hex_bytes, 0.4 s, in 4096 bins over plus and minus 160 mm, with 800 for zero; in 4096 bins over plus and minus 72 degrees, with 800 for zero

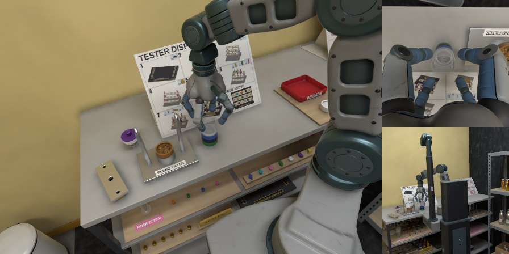R 4 437 494, -1 100 0, -92 -1 39, 73, tips 0 -46 158, 46 0 157, 0 46 157, -46 0 158. Base. Camera 553, -7 69 72, 99 11 0

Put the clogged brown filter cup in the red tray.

A94A4859B8008008008B1800800800800800800800800800800800800800800800
